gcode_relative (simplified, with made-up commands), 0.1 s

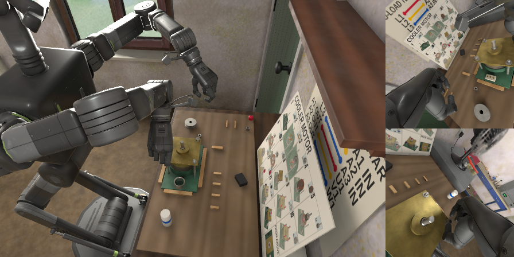R 361 -46 106, -12 -4 -99, 28 -96 0, 9, tips 17 30 106, 18 64 108, 7 44 73, -10 40 65, -22 40 57. L 455 206 164, 0 0 -100, -82 57 0, 9, tips 17 -30 106, 18 -64 108, 6 -43 74, -10 -40 66, -22 -39 60. Base. Camera 546 -530 744, -13 70 -70, 99 15 -3

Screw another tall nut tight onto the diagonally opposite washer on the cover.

T1 G91 G1 X1.0 Y-0.2 Z-0.1 A-0.1 B0.1 C11.5 S8.9
T1 M100 (little) -0.6 0.1 1.4
T2 G91 G1 X0.0 Y0.0 Z0.0 A0.0 B0.0 C0.0 S9.2
